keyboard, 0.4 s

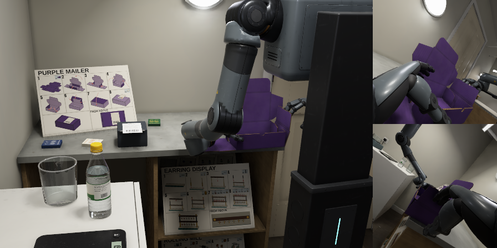R 479 512 1563, -55 83 -8, -82 -56 -11, 70, tips 17 5 125, 28 92 126, 6 92 125, -17 93 121. L 220 528 1495, 96 15 23, 16 38 -91, 96, tips 17 20 118, 30 -112 120, 6 -114 121, -19 -113 118. Base. Camera 1457, 1 33 95, 100 -2 0

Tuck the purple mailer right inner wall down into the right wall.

R> a51 f3 s9 q5 j3 x5 thumb 0 3 0 index 0 -2 0 middle 0 -1 0 ring 0 -4 0 L> f1 w1 thumb 0 -4 1 index 0 2 1 middle 0 2 1 ring 0 1 1
